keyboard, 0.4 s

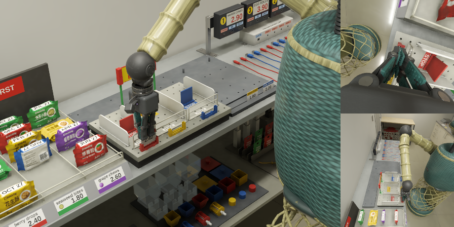R -116 914 1374, 0 100 -1, -66 1 75, 0. Camera 975, -2 52 85, 100 4 0

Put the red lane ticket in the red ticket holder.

> f9 x1
